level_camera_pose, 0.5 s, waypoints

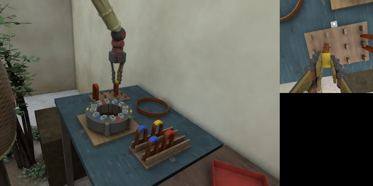R -107 394 996, 0 100 0, -90 0 -44, 17. Base. Camera 509, 4 42 91, 99 -10 0
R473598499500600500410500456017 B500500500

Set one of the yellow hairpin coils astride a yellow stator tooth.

R472578494500600499410500457008
